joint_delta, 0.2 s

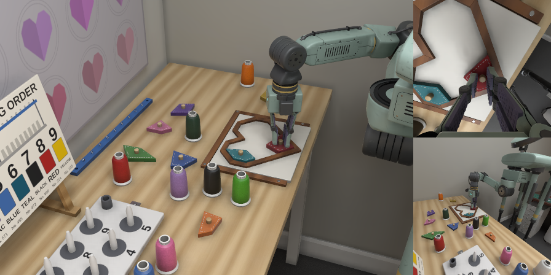R joints 82 98 -73 141 108 -94 -66, 515 -53 41, 0 0 -100, -81 -58 0, 17. Torso joints 570. Base. Camera 41 964 829, 47 -67 -58, -83 -56 -2

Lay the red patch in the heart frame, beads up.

R500500500500500500500508 B500500500
